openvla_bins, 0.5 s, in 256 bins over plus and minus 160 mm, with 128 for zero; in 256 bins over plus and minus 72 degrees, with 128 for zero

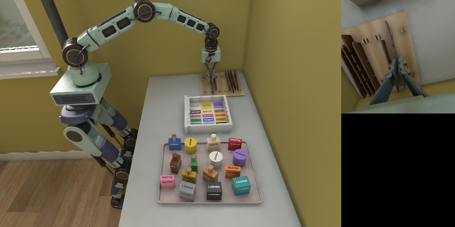R 233 -203 1312, 11 75 65, -99 5 10, 3. Base. Camera 1589, -10 -75 -65

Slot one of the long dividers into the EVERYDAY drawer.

105 129 130 128 128 128 0 128 128 128
